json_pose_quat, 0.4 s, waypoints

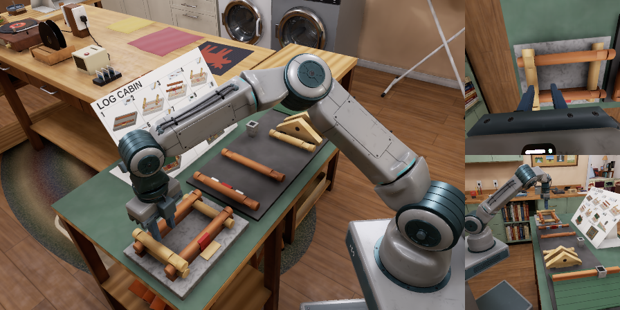R 629 -43 102, 1 -1 -100, -64 -77 0, 33. Camera 457 455 721, 1 -77 -64, -100 4 -6
{"arm": {"position": [0.629, -0.043, 0.102], "rotation": [0.004, 0.941, -0.338, 0.005], "gripper": 0.033}}

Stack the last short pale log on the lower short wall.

{"arm": {"position": [0.529, -0.153, 0.108], "rotation": [0.003, 0.941, -0.338, 0.001]}}
